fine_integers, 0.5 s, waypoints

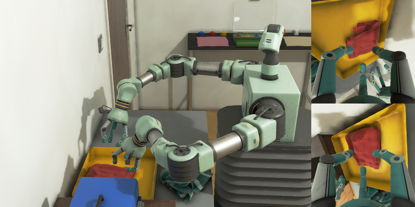R 670 -14 956, 28 43 -86, -65 -58 -50, 53, tips 0 -35 147, 30 18 147, -30 17 147. L 587 139 955, 49 -25 -84, 83 42 36, 53, tips 0 34 147, 30 -17 147, -30 -17 147. Base. Camera 296 1465 1891, 10 -89 -45, -99 -10 -2
67011,-1362,95618,-24016,10267,-1220,5347,0,-3453,14678,3033,1777,14655,-2979,1744,14684,58667,13928,95544,14345,21289,925,5299,0,3415,14688,3012,-1741,14659,-2992,-1727,14665,0,0,0

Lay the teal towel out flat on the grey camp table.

63968,-1781,96548,-28022,8469,-621,5337,0,-3433,14662,3061,1801,14660,-2921,1715,14658,49209,11223,96500,9767,27359,343,5372,0,3364,14683,2987,-1715,14651,-2934,-1672,14657,-17,-21,-1
